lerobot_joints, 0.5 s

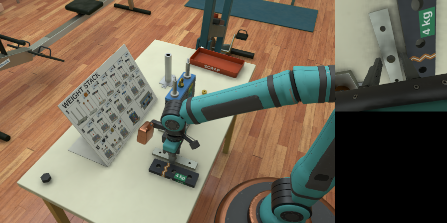R joints -56 -8 128 0 60 11, 320 385 24, 0 0 -100, -72 70 0, 41. Base. Camera -282 629 914, 67 -24 -71, -34 -94 0
{"j1.pos": -56.1, "j2.pos": -7.6, "j3.pos": 127.8, "j4.pos": -0.2, "j5.pos": 59.9, "j6.pos": 10.6, "grip.pos": 37, "forward.pos": 0.0, "left.pos": 0.0, "turn_left.pos": 0.0}

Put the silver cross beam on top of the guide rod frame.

{"j1.pos": -56.1, "j2.pos": -7.3, "j3.pos": 128.6, "j4.pos": -0.1, "j5.pos": 58.5, "j6.pos": 10.4, "grip.pos": 1, "forward.pos": -0.2, "left.pos": 0.1, "turn_left.pos": 0.0}
